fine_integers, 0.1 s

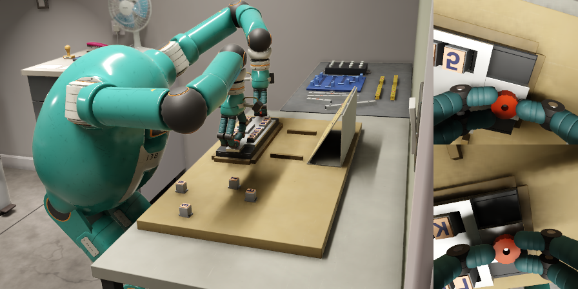R 396 -38 66, -2 1 -100, -14 -99 -1, 16, tips 0 -18 129, 12 15 131, -12 15 131. L 396 230 67, 1 -1 -100, -20 98 -1, 16, tips 0 18 129, 12 -15 130, -12 -16 130. Base. Camera 806 -1202 539, -34 87 -36, 94 35 -6
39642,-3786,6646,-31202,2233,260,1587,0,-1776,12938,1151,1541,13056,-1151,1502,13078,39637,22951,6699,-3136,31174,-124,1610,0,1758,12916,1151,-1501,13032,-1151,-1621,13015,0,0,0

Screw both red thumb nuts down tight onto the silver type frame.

39642,-3786,6346,-31223,2246,293,138,0,-1261,12692,1151,1043,12844,-1151,925,12774,39630,22960,6595,-3130,31182,-117,138,0,1286,12685,1151,-1124,12866,-1151,-1021,12660,-6,12,-1
